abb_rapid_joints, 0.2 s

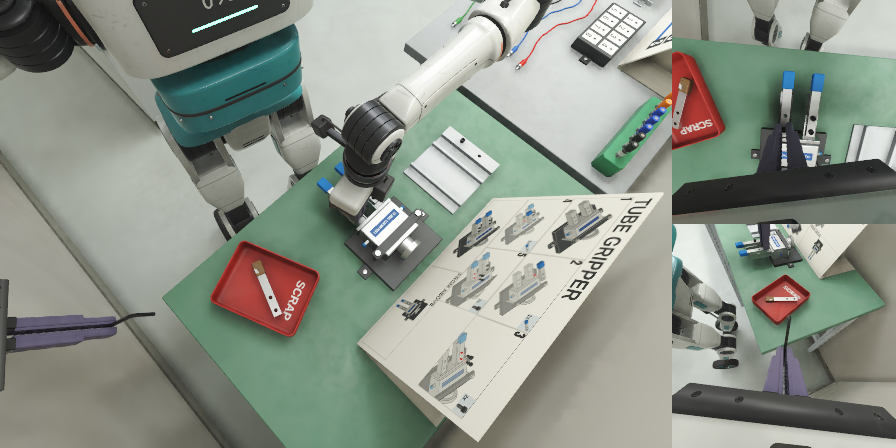R joints 78 91 -75 103 -58 76 -65, 404 -364 141, 16 55 -82, 96 -28 0, 4. L joints 93 28 -97 107 -89 84 -73, 409 79 64, 0 0 -100, -46 89 0, 8. Torso joints 355. Base. Camera 605 -102 703, -28 20 -94, 51 86 3
T_ROB_R: MoveAbsJ [77.7,90.6,-75.3,103.1,-58.2,76.2,-64.6], vmax, fine, tool0;
T_ROB_R: g_MoveTo 3.8;
T_ROB_L: MoveAbsJ [93.0,27.7,-96.7,107.0,-88.9,84.3,-73.4], vmax, fine, tool0;
T_ROB_L: g_MoveTo 8.3;
Set_torso [355.2];
Set_base [0.0,0.0,0.0];

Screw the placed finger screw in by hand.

T_ROB_R: MoveAbsJ [77.7,90.6,-75.3,103.0,-58.1,76.3,-64.6], vmax, fine, tool0;
T_ROB_R: g_MoveTo 0.0;
T_ROB_L: MoveAbsJ [92.6,27.6,-96.1,106.6,-89.1,84.8,-99.6], vmax, fine, tool0;
T_ROB_L: g_MoveTo 0.3;
Set_base [-0.2,0.0,0.0];
